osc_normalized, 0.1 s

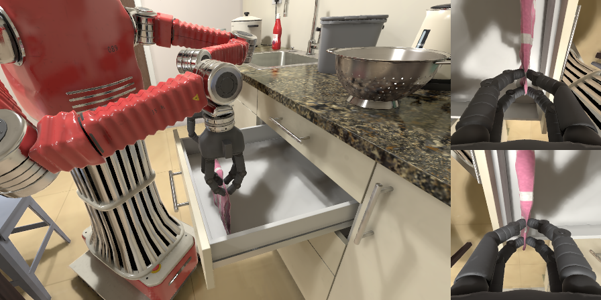R 547 -32 788, 2 1 -100, 65 76 2, 0, tips 18 -5 147, 18 10 147, -18 7 147, -18 -8 147. L 372 122 785, 1 1 -100, -66 -75 -2, 0, tips 18 5 147, 18 -9 146, -18 -8 147, -18 6 148. Camera 778 -373 1122, -47 72 -51, 85 53 -4

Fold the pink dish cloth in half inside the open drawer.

[-0.029, -0.035, -0.001, -0.007, 0.006, 0.000, 1.00, 0.000, 0.000, 0.000, 0.000, 0.000, 0.000, 0.000, 0.000, 0.000, 0.000, 0.000, 0.000, -0.032, -0.036, 0.001, -0.002, 0.005, -0.002, 1.00, 0.000, 0.000, 0.000, 0.000, 0.000, 0.000, 0.000, 0.000, 0.000, 0.000, 0.000, 0.000]
